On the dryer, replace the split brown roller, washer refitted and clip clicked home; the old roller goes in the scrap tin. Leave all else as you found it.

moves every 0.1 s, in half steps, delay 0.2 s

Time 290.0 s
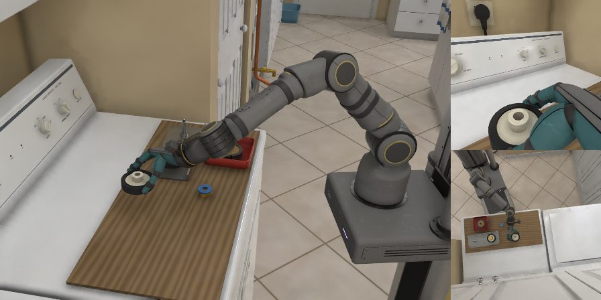C533 R455664481437571470458500591070t513500605i520583606m505581605e563607508

R559502628501540497500
R560502630499540498500
R559502628499540498500
R559502628500540500500
R559502628500540500500
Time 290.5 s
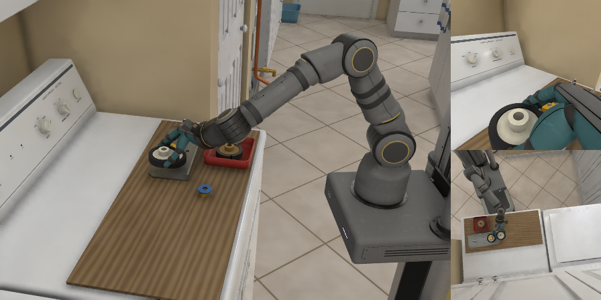C533 R468664510431572491487500599070t513500605i520583606m505581605e572600512

R559502628500540500500
R557502629499540498500
R556502627501540497500
R556502625502540499500
R554502619502538499500
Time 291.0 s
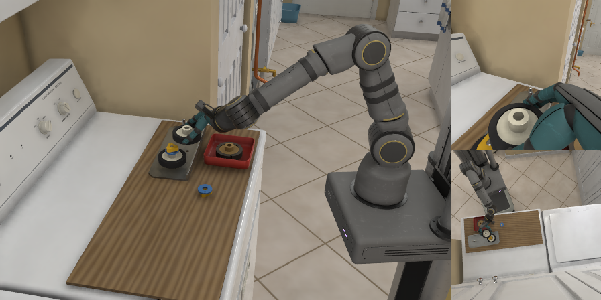C533 R479664535431572508512501599070t513500605i520583606m505581605e579597515

R547502605500534500500t499516500m500489499
R536500581500526500500
R523500554500518500500
R513500529
hold
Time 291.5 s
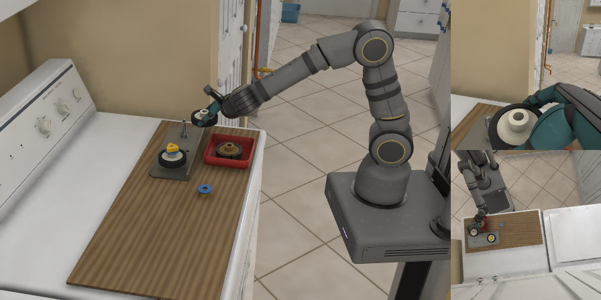C533 R488665555434572523534500594070t512499604i520583606m505581605e581596517

hold
hold
hold
R477500507
R453500517
R429502527
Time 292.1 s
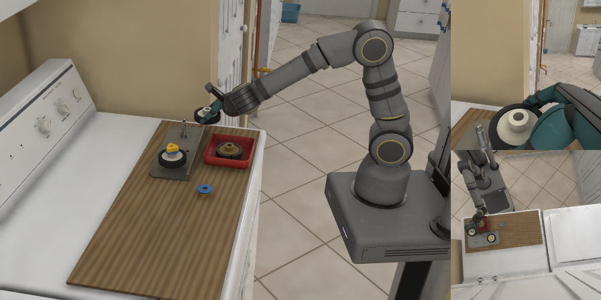C533 R489665557435572525535500594070t512499604i520583606m505581605e581597518

R417504530t501517501i500495501m500489500
R427510527
R441518520
R466522513
R483524505
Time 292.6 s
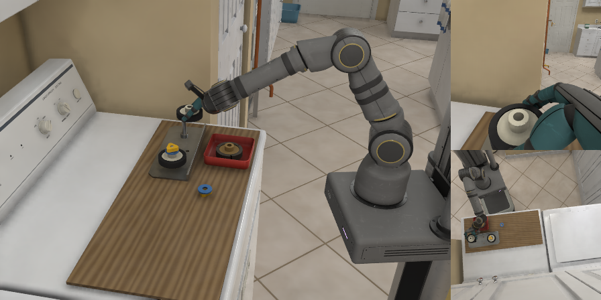C533 R474667562435572525536500593070t512499605i520582606m505581605e569603521

R494524502
R498524501
R500518500
hold
hold
